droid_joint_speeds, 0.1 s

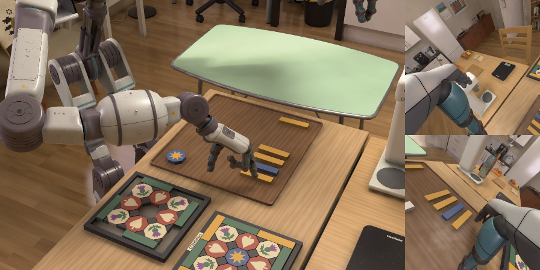R joints 86 40 -83 111 43 -57 40, 665 1 59, -1 1 -100, 80 60 -1, 77, tips 22 -8 153, 21 124 154, 9 54 93. L joints 93 48 -31 106 58 -106 33, 740 325 499, 0 0 -100, -100 0 0, 119, tips 22 14 152, 30 -130 154, 6 -130 154. Torso joints 464. Camera 1594 -889 1135, -62 52 -59, 65 76 -1

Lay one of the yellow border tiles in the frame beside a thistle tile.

[-0.08, -0.50, 0.13, -0.25, -0.39, -0.59, 0.71, 0.35, 0.000, 0.000, 0.000, 0.000, 0.000, 0.000, 0.000, 0.000, 0.000, 0.00, 0.00, 0.00, 0.00, 0.00, 0.00, 0.00, 0.00, 0.000, 0.000, 0.000, 0.000, 0.000, 0.000, 0.000, 0.000, 0.000, 0.000]
